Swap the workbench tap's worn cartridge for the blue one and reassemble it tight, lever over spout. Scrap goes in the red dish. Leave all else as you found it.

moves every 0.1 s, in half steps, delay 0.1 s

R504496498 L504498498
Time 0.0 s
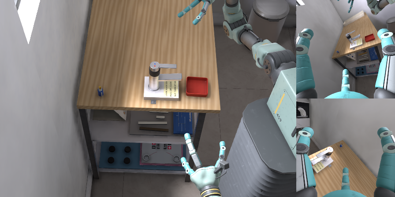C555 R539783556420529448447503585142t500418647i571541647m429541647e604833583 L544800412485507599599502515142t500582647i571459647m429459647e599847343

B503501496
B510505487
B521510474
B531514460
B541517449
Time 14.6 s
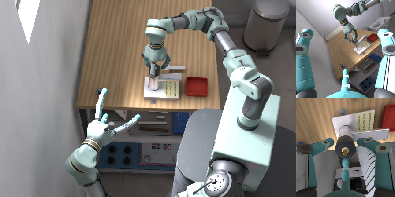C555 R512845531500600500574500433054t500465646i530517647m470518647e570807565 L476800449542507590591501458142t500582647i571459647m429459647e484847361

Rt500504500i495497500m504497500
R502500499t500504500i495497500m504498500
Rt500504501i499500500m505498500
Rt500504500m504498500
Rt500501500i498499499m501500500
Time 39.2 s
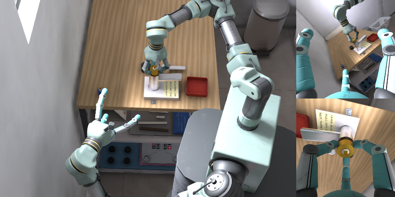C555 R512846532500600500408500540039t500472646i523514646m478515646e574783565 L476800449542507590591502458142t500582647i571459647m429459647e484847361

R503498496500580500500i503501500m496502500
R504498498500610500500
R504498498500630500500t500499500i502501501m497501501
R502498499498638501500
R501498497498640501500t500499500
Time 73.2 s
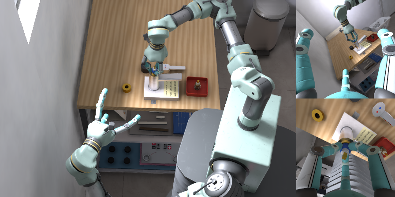C555 R512846532497600499600503496018t500483647i514508644m484509646e576786565 L476799449542507590591502458142t500582647i571459647m429459647e484847361

R502508499t500506498i493496498m507495497
R502500499t500499500i500501501m499500501
Rt500498500i502501501m498501501
R502500499t500497500i503502501m497501500
Rt500496500i504502501m497502500
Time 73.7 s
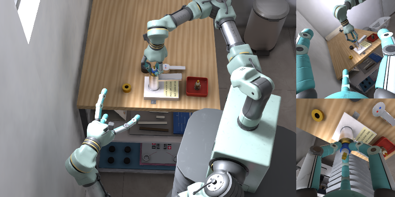C555 R512846532498600498600502496022t500481647i514509644m482510647e576785565 L475800449542507590591501458142t500582647i571459647m429459647e484847361

Rt500493500i509505502m494503499
Ri511506503m496503500
Rm498502500
Ri502501501
R504494498t500496500i502501500m497502500
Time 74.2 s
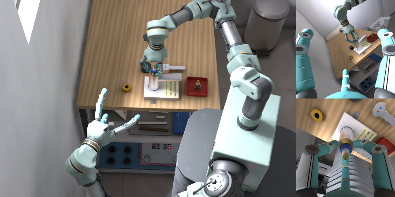C555 R512847532498600498600502497038t500474647i525514647m477513647e576786565 L475800449542507590591501458142t500582647i571459647m429459647e484847361

R503478496t500493500i505503500m494504500e495484496
R501460497502496499500m494503500
R501438497502486499500
R497428499502474499500
R481436499502466499500
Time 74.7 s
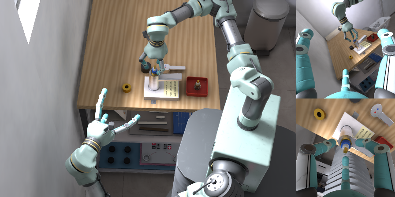C555 R512838532498600499600502503051t500467647i529517647m471517647e576781564 L476800449542507590591501458142t500582647i571459647m429459647e484847361

R461458498502464499500
R428492500502464499500
R403526501502464499500
R393560502502464499500
R399586501502464499500
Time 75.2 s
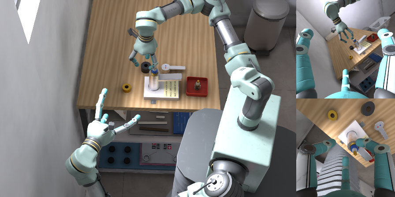C555 R497838532499600499596501530051t500467647i530517647m471517647e563778560 L475800449542507590591501458142t500582647i571459647m429459647e484847361

R414606500502464499500
R434620499501464502500
R454626499501464502500
R472624499501464502500
R487602500501472502500
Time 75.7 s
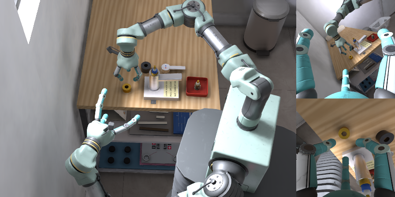C555 R483863532500600500584500554051t500467647i530517647m471517647e548790555 L475800449542507590591501458142t500582647i571459647m429459647e484847361

R495574498501480502500
R501540497501488502500
hold
R502502499500498500500
hold
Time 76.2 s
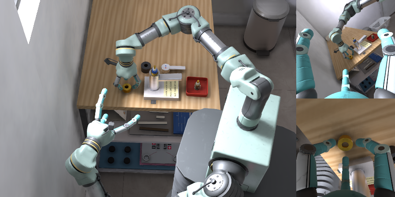C555 R482873532500600500579500562051t500467647i530517647m471517647e547795554 L476800449542507590591501458142t500582647i571459647m429459647e484847361

hold
hold
R499512498
R497524499
R497532499
R500530500t500505500i496497500m504498500
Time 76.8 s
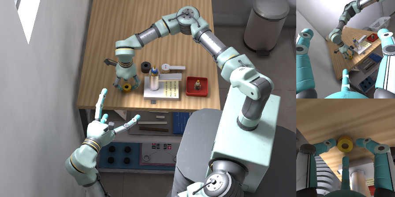C555 R481876533500600500579500561051t500467647i530517647m471517647e546798554 L476800449542507590591501458142t500582647i571459647m429459647e484847361

R502520499t500506500i495497500m505497500
R502512499t500506500i495497500m505497500
Rt500506500i495497500m505497500
Rt500506500i495497500m505497500
Rt500500499i495497500m501500500
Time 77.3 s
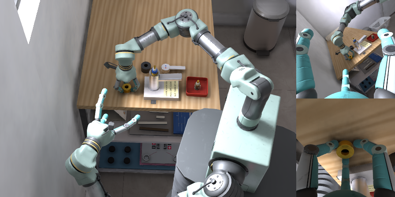C555 R481880533500600500579500561038t500474647i523513647m476514647e545799554 L476800449542507590591501458142t500582647i571459647m429459647e484847361

Ri495497499
Rt500507497i494497497m507496497
Rt500514496i488493494m515491494
R502490499t500518494i483490491m521488490
R502472499500496500500t500514495i486491493m517490492
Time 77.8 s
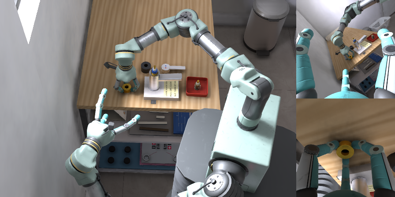C555 R481880533500600500579500561034t500476646i520512647m477514647e545799554 L475800449542507590591501458142t500582647i571459647m429459647e484847361

R504444498501488502500t500513495
R504412498501474502500m516488493
R512386498502464499500
R521370498502458499500t500514495i484490492m518487492
R538366498502458499500t500516494i482489491m520486490
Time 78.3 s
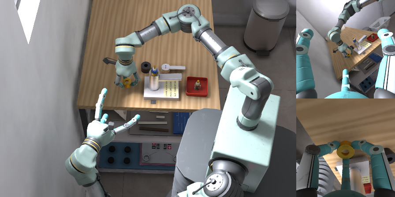C555 R482865533500600500569500573034t500476647i520512647m477514647e548789555 L476800449542507590591501458142t500582647i571459647m429459647e484847361

R553368497500458500500t500518492i480488489m522485488
R571376497499458498500
R588388494499456498500
R601408494499456498500
R610432494500456500500
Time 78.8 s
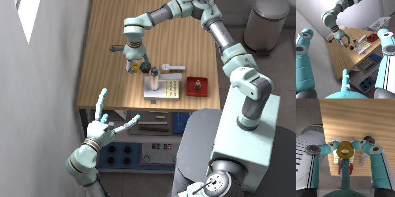C555 R495839532499600500543500590033t500476647i520512646m477514647e563775559 L476800449542507590591501458142t500582647i571459647m429459647e484847361

R601462494502458499500
R577494496501458497500
R548520497501462497500
R523536497499470498500
R508536498499466498500
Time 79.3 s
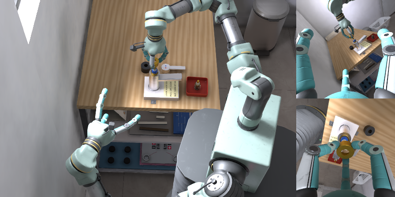C555 R512835532500600500513500599033t500476647i520512646m477514647e575775563 L476800449542507590591501458142t500582647i571459647m429459647e484847361

R504522498499450498500e496502500
R502508499500428500500e496492497
R503498496500412500500
R503498496500402500500
R501496497500396500500
